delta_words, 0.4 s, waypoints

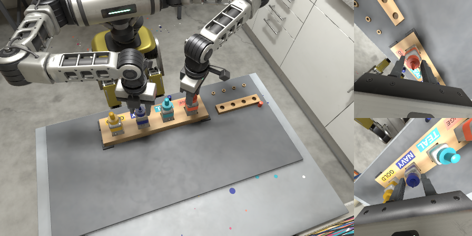R -107 645 426, 0 100 0, 99 0 -13, 42. L 65 644 483, 0 100 0, -48 0 -88, 42. Base. Camera 763, 2 85 53, 100 -2 0

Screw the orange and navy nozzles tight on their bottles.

R right 0 ccw 35 close 17 L right 0 ccw 35 close 17 B500500500
